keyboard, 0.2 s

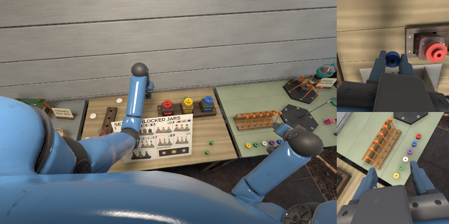R 515 571 235, 46 74 48, 71 1 -70, 68. L -131 677 515, 1 99 11, 99 1 -14, 29. Base. Camera 887, 0 86 51, 100 0 0

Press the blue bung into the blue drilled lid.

L> d49 r2 w2 k1 e5 x11
